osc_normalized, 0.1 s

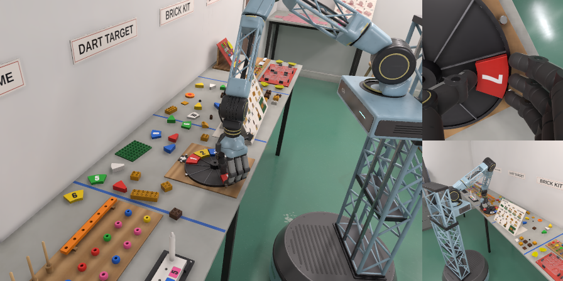R 603 139 33, -2 3 -100, -56 83 4, 43, tips 0 -34 176, 30 29 177, 0 32 178, -30 30 178. Base. Camera 706 1174 826, -2 -85 -53, -100 -1 6

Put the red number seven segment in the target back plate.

[0.000, 0.000, 0.000, 0.000, 0.000, 0.000, 0.35, 0.000, -0.007, 0.000, 0.000, 0.010, 0.000, 0.000, 0.007, 0.000, 0.000, 0.010, 0.000, 0.000, 0.000, 0.000]
